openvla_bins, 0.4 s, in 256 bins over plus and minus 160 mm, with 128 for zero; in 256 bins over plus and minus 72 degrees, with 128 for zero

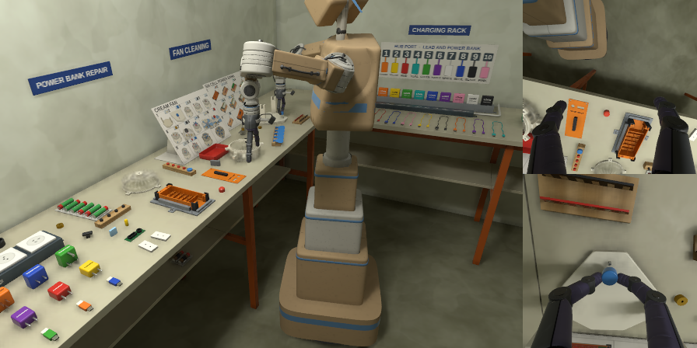R 123 -385 2236, 4 89 45, -39 43 -81, 17, tips 0 -18 145, 0 16 146. L -30 -88 1357, 3 89 46, -20 46 -87, 126, tips 0 75 146, 0 -74 147. Base. Camera 1587, -4 -89 -46

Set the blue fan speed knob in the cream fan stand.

128 128 129 128 128 128 4 128 128 128 128 128 128 128 128 128 128 128 128 255 128 128 128 128 128 128 128 128 128
